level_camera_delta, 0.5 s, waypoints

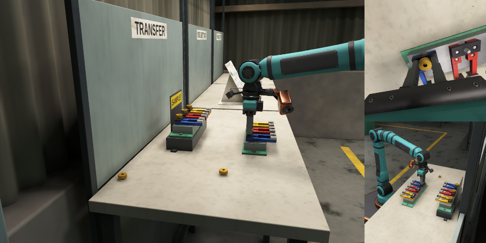R 255 330 1078, 0 100 0, 31 0 95, 27. Base. Camera 406, 0 26 97, 100 2 0

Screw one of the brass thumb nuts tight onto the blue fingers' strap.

R500498500500468500515
